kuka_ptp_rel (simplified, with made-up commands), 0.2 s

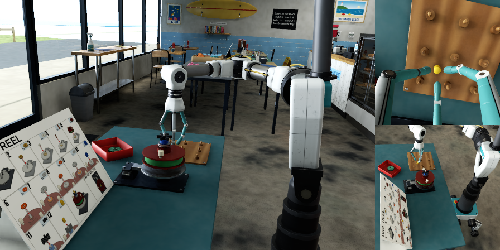R joints 99 52 -96 98 -89 86 56, 539 -209 53, 0 0 -100, -98 17 0, 32, tips 0 -22 199, 19 11 200, -19 11 200. Torso joints 270. Base. Camera 105 1030 540, 28 -91 -29, -95 -30 5

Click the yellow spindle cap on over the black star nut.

PTP_REL {A1 -1.26, A2 -0.12, A3 -0.53, A4 -0.12, A5 -0.97, A6 -1.39, A7 0.07}
GRIP(32.1)
